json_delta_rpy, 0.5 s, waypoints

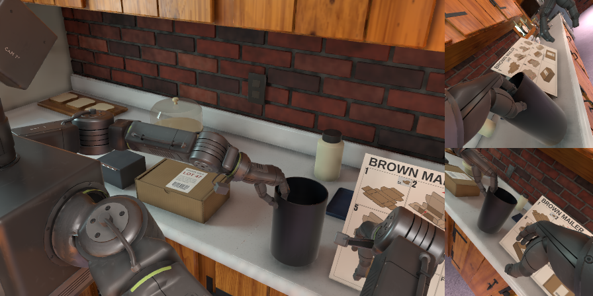R 356 -489 1088, 10 20 -98, 98 17 14, 50, tips 12 8 104, 18 71 105, 3 71 105, -11 71 102, -23 73 92. L 470 -297 1076, 20 -30 -93, -45 82 -36, 0, tips 13 -34 103, 17 -45 105, 4 -41 105, -11 -40 102, -24 -53 91. Base. Camera -226 -523 1589, 79 42 -46, 47 -88 0

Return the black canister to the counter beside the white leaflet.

{"right": {"position": {"x": 0.0, "y": 0.6, "z": 0.4}, "rotation": {"roll": -0.1, "pitch": 0.0, "yaw": 0.0}, "thumb": {"thumb_x": 0.1, "thumb_y": -0.1, "thumb_z": 0.0}, "index": {"index_x": 0.0, "index_y": 0.2, "index_z": 0.0}, "middle": {"middle_x": 0.0, "middle_y": -0.1, "middle_z": 0.0}, "ring": {"ring_x": 0.0, "ring_y": 0.2, "ring_z": 0.0}, "little": {"little_x": 0.0, "little_y": -0.7, "little_z": 0.0}}, "left": {"position": {"x": -0.4, "y": -1.8, "z": -22.1}, "rotation": {"roll": -0.4, "pitch": -0.2, "yaw": 0.1}, "thumb": {"thumb_x": -0.8, "thumb_y": -32.1, "thumb_z": -20.0}, "index": {"index_x": -0.5, "index_y": 20.9, "index_z": -11.1}, "middle": {"middle_x": 1.0, "middle_y": 11.7, "middle_z": -7.4}, "ring": {"ring_x": 1.0, "ring_y": 3.8, "ring_z": -2.0}, "little": {"little_x": 0.6, "little_y": -0.4, "little_z": -0.1}}}
